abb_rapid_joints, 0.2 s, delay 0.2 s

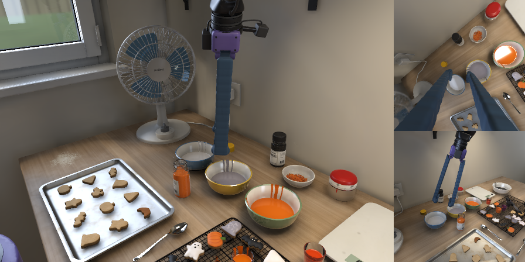R joints 60 19 103 18 55 -165, 448 -503 121, 26 7 -96, -96 -7 -26, 64. Torso joints 50. Camera -264 -571 476, 89 17 -43, 16 -99 -5
MoveAbsJ [59.5,19.4,103.1,18.3,54.9,-164.6], vmax, fine, tool0;
g_MoveTo 63.7;
Set_torso [49.7];

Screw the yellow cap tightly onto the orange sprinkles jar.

MoveAbsJ [49.6,24.0,99.0,9.8,47.8,-156.8], vmax, fine, tool0;
g_MoveTo 63.1;
